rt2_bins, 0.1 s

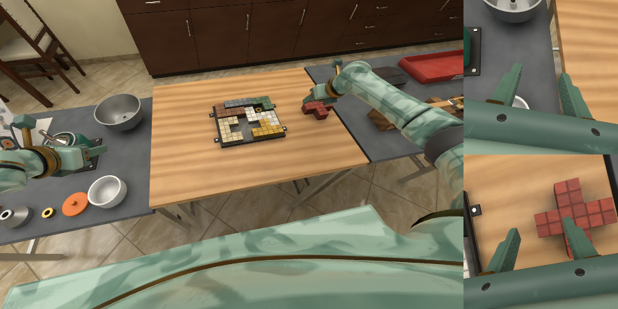R 595 -458 80, 52 -1 -86, -2 -100 0, 59. L 464 328 156, 68 -17 -71, -25 -97 0, 50. Base. Camera 118 -12 575, 50 -11 -86, -20 -98 0

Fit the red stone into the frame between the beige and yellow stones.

0 128 128 128 128 128 128 119 128 128 128 128 128 128 139 136 119 128
